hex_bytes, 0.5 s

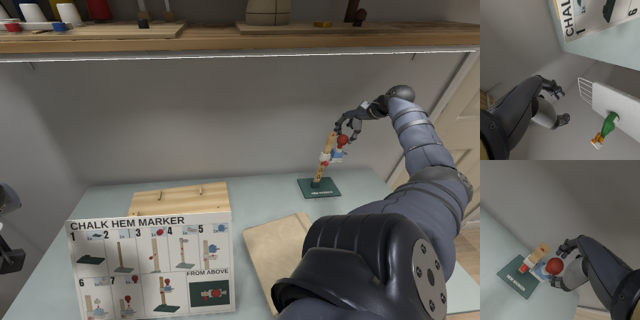R 404 423 671, -7 100 0, -32 -2 95, 47, tips 15 16 124, 24 78 125, 7 78 125, -10 41 65, -22 40 59. L -516 327 221, -92 37 -16, -2 -43 -90, 38, tips 15 -20 125, 24 -73 125, 6 -73 125, -10 -40 66, -22 -39 59. Base. Head -49 39. Camera 1456, 0 63 78, 100 0 0

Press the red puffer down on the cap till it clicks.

8028077338008008008138008008008008008008008008008007FE80C8027F280A80080080080080080098F800800800800800800800800800800800800800800800800800800800800
